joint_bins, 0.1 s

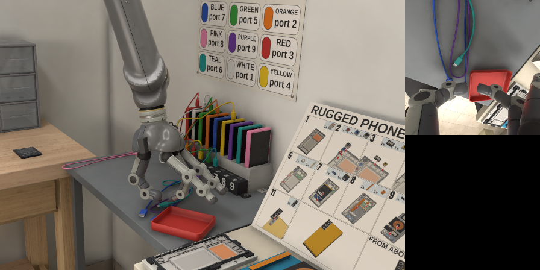R joints 3 55 -22 116 38 12 20, 468 -237 43, -1 -21 -98, 19 -96 20, 16, tips 0 -21 158, 30 125 157, 0 19 160, -30 124 157. Torso joints 917. Base. Camera -263 -810 473, 80 53 -29, 56 -83 4

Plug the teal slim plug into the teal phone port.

127 128 128 128 129 128 128 27 128 128 128 128 128 128 128 128 128 128 128 128 128 128 128 128
